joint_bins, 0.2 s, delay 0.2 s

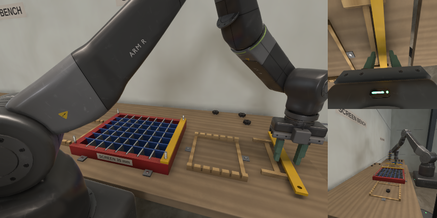R joints 49 58 65 0 57 -45, 416 -503 30, 0 0 -100, -6 -100 0, 40. Torso joints 495. Base. Camera -61 -279 345, 88 30 -36, 31 -95 -2

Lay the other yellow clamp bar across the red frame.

128 128 128 128 128 128 0 128 128 128 128
